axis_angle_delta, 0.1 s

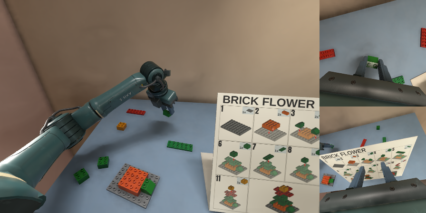R 452 -224 312, 56 21 -81, 34 -94 -1, 46. L 610 221 87, 44 -12 -89, -27 -96 0, 30. Base. Head 24 31. Camera 111 37 428, 78 35 -52, 41 -91 0

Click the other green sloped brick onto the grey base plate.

right position: 0.0 0.0 0.0
left position: 0.5 -0.5 0.2; rotation: 0.00 0.00 1.00 9.0; gripper: 0.0
